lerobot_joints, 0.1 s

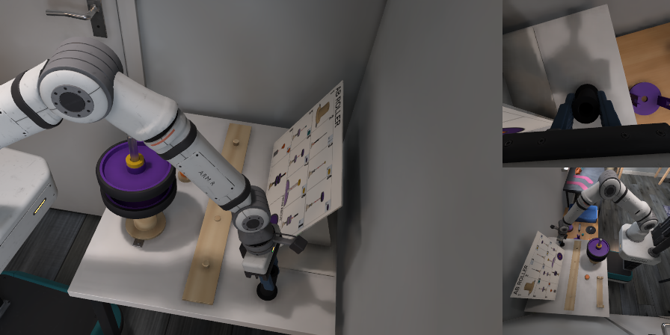R joints -13 52 90 -13 22 -152, 704 133 66, 29 -2 -96, -6 -100 0, 31. Torso joints 479. Camera 729 -376 952, -13 67 -73, 96 26 7
{"j1.pos": -13.2, "j2.pos": 51.6, "j3.pos": 90.4, "j4.pos": -12.9, "j5.pos": 22.0, "j6.pos": -152.0, "grip.pos": 29, "t1.pos": 479.5}

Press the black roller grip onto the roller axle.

{"j1.pos": -13.2, "j2.pos": 50.0, "j3.pos": 90.9, "j4.pos": -12.2, "j5.pos": 23.1, "j6.pos": -152.7, "grip.pos": 0, "t1.pos": 479.5}
